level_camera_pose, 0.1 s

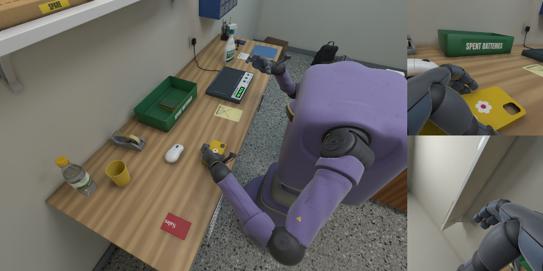R 247 410 749, -36 -17 -91, -85 -35 40, 83, tips 17 -11 104, 26 92 107, 7 92 107. L 69 726 517, 34 68 65, 83 10 -54, 70, tips 21 2 106, 26 -84 106, 7 -84 106. Camera 1592, 2 76 65, 100 -2 0
R562603437464483409415465540083t500500500i500500500m500500500 L517682379534568565583510446070t500500500i500500500m500500500

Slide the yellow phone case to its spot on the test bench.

L517677379534569564583511445074t502502500i500497500m500497500
